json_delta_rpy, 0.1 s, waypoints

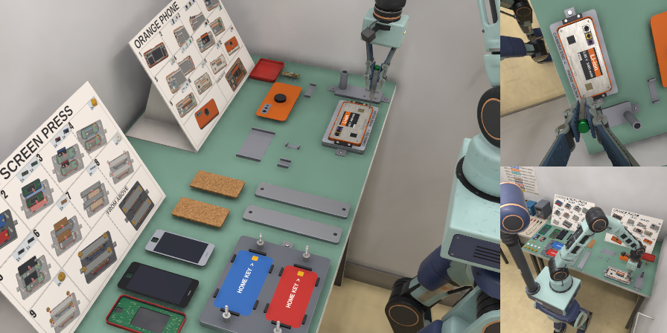R 323 -368 97, 1 0 -100, 100 -5 1, 11. Base. Camera 178 984 933, 25 -72 -64, -94 -34 2

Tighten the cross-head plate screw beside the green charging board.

{"arm": {"position": {"x": -0.3, "y": -0.4, "z": -2.0}, "rotation": {"roll": 0.3, "pitch": 0.0, "yaw": -49.3}, "grip": 0.00}, "base": {"forward": -0.3, "left": 0.0, "turn_left": 0.0}}
